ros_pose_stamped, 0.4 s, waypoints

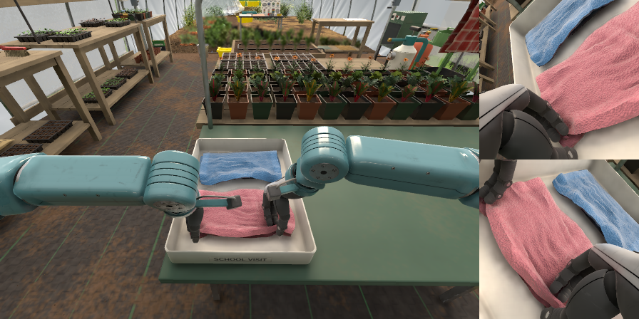R 464 -83 37, -39 0 -92, 87 32 -37, 20, tips 15 31 124, 21 66 125, 4 65 125. L 452 100 32, -26 -1 -97, -94 -24 25, 19, tips 15 -32 125, 21 -64 124, 4 -66 125. Base. Head 0 40. Camera 205 0 452, 77 0 -64, 0 -100 0
right_pose: {position: {x: 0.4636, y: -0.0835, z: 0.0369}, orientation: {x: -0.573, y: -0.796, z: 0.117, w: 0.159}}
right_gripper: {position: 0.0199}
right_thumb: {thumb_x: 0.0151, thumb_y: 0.0308, thumb_z: 0.1243}
right_index: {index_x: 0.0211, index_y: 0.0663, index_z: 0.1245}
right_middle: {middle_x: 0.0039, middle_y: 0.0650, middle_z: 0.1253}
left_pose: {position: {x: 0.4516, y: 0.1001, z: 0.0318}, orientation: {x: 0.782, y: -0.609, z: -0.101, w: 0.084}}
left_gripper: {position: 0.0188}
left_thumb: {thumb_x: 0.0152, thumb_y: -0.0315, thumb_z: 0.1245}
left_index: {index_x: 0.0205, index_y: -0.0643, index_z: 0.1241}
left_middle: {middle_x: 0.0039, middle_y: -0.0662, middle_z: 0.1252}
base: {forward: 0.0000, left: 0.0000, turn_left: 0.000}
head: {pan: 0.000, tilt: 0.699}

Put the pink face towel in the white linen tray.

right_pose: {position: {x: 0.4625, y: -0.0835, z: 0.0434}, orientation: {x: -0.573, y: -0.796, z: 0.118, w: 0.159}}
right_gripper: {position: 0.0182}
right_thumb: {thumb_x: 0.0150, thumb_y: 0.0310, thumb_z: 0.1246}
right_index: {index_x: 0.0211, index_y: 0.0630, index_z: 0.1255}
right_middle: {middle_x: 0.0038, middle_y: 0.0652, middle_z: 0.1260}
left_pose: {position: {x: 0.4500, y: 0.1003, z: 0.0363}, orientation: {x: 0.784, y: -0.609, z: -0.096, w: 0.075}}
left_gripper: {position: 0.0215}
left_thumb: {thumb_x: 0.0149, thumb_y: -0.0311, thumb_z: 0.1243}
left_index: {index_x: 0.0208, index_y: -0.0694, index_z: 0.1262}
left_middle: {middle_x: 0.0044, middle_y: -0.0653, middle_z: 0.1253}
base: {forward: 0.0001, left: -0.0003, turn_left: 0.000}
